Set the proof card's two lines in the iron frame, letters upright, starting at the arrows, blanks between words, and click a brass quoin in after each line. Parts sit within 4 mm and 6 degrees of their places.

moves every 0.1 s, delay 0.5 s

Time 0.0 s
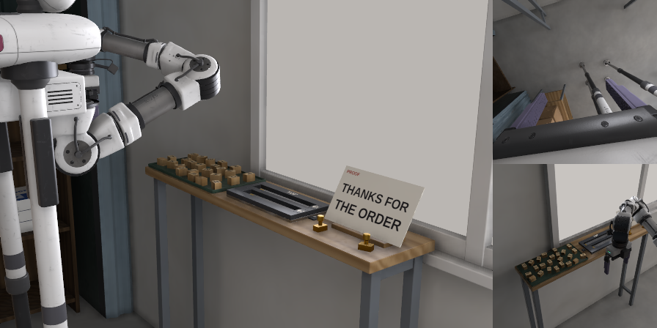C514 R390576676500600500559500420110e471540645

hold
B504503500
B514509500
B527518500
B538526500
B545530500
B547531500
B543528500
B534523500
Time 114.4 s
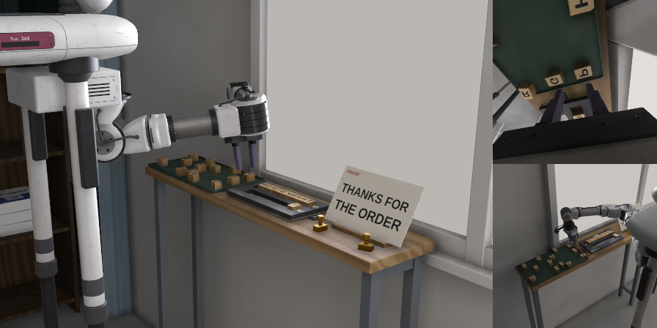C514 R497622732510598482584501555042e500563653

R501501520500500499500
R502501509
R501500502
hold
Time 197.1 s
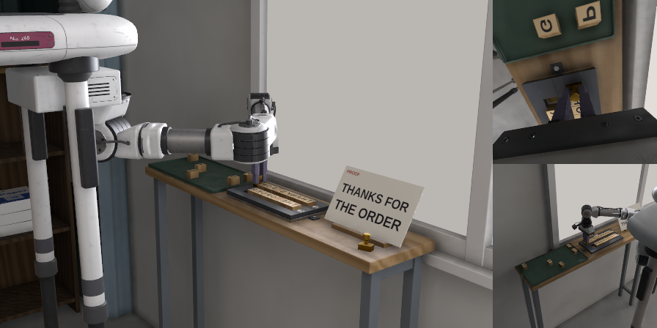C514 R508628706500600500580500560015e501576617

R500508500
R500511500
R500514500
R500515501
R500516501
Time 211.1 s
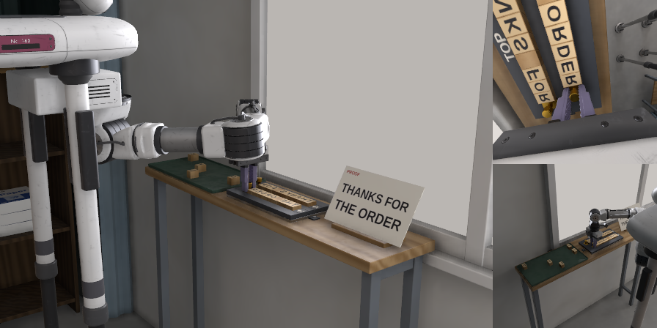C514 R501629694500600500420500440015e497571604

R500479500
R498472498500500500532
R494477495
R489479492
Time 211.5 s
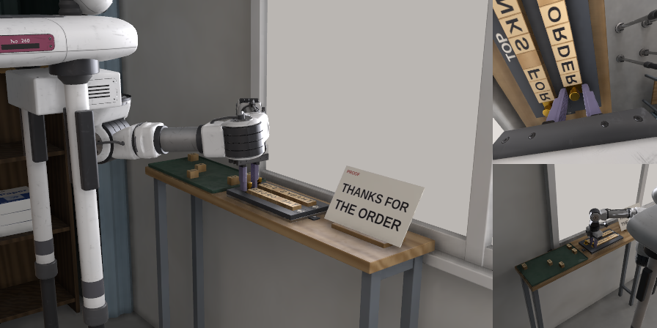C514 R501629694500600500420500440027e497570604

R483474488e493483489
R481469486
R480467485
R483473487
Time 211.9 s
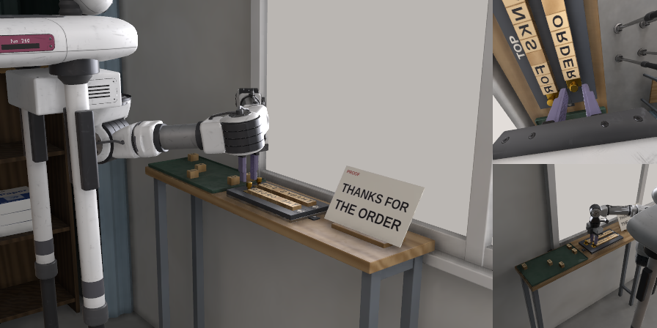C514 R500619693500600500420500440027e496566603

R488481491
R493490495
R498496498
hold
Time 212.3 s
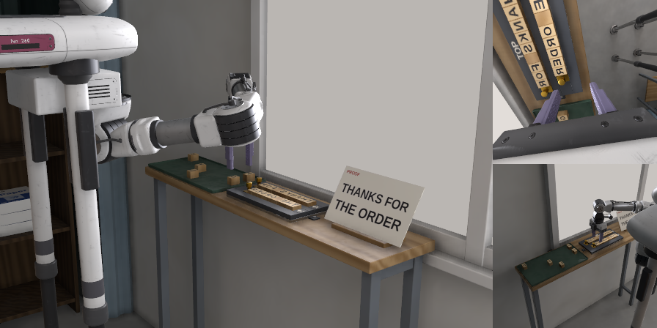C514 R491605686500600500420500440059e493559598

hold
hold
hold
hold
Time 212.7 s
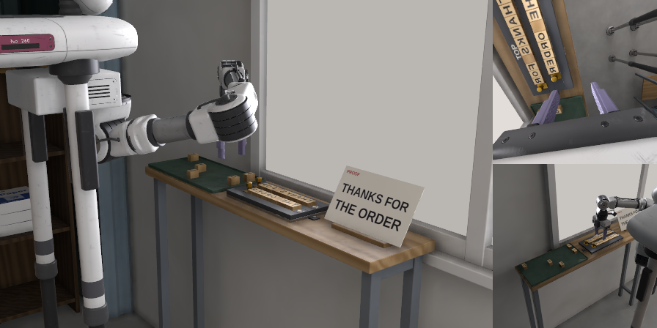C514 R489601685500600500420500440059e491557596

hold
hold
hold
hold
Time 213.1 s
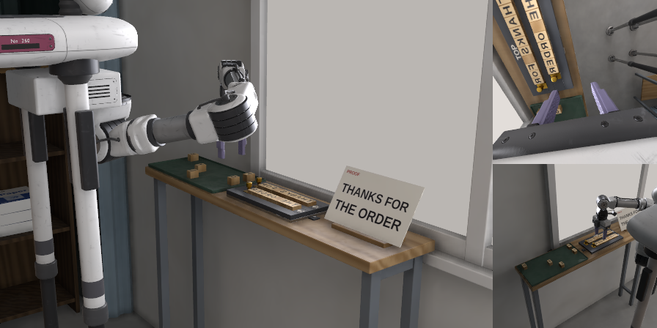C514 R489601685500600500420500440059e492557596

hold
hold
hold
hold
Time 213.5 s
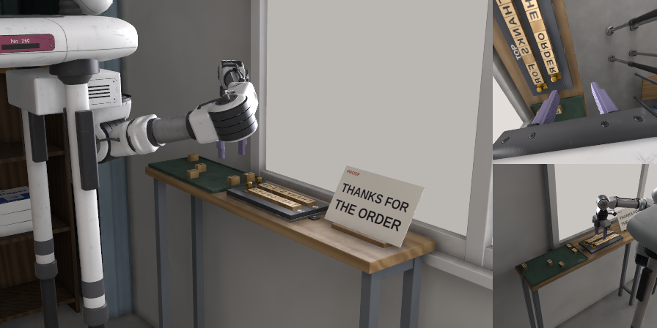C514 R489601685500600500420500440059e492557596

done
